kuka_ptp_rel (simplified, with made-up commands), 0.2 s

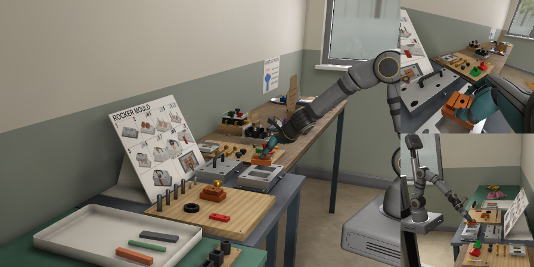R joints -6 11 -4 122 97 -17 -27, 547 -16 82, 50 32 -81, 47 -88 -6, 18, tips 14 18 104, 14 60 105, 5 38 53. Torso joints 493. Base. Camera -260 1368 557, 60 -76 -25, -78 -62 2

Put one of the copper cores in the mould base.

PTP_REL {A1 -0.37, A2 2.30, A3 -0.36, A4 -2.15, A5 1.83, A6 -5.25, A7 4.04}
GRIP(2.9)
